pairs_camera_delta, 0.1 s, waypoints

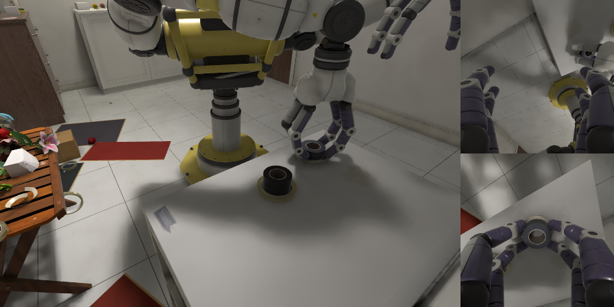R 251 -21 736, 2 83 56, 99 -8 9, 51, tips 30 -38 234, 29 38 234, -29 37 234, -29 -37 233. L 513 -287 652, 2 83 56, -99 8 -9, 202, tips 29 117 235, 29 -117 235, -29 -117 235, -29 117 235. Camera 436, -2 -83 -56

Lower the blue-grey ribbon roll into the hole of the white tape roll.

R: position x=+0 y=-3 z=-2 grip=+15 thumb thumb_x=+0 thumb_y=-11 thumb_z=+0 index index_x=+0 index_y=+10 index_z=+1 middle middle_x=+0 middle_y=+11 middle_z=+1 ring ring_x=+0 ring_y=-10 ring_z=+1 | L: position x=+0 y=+0 z=+0
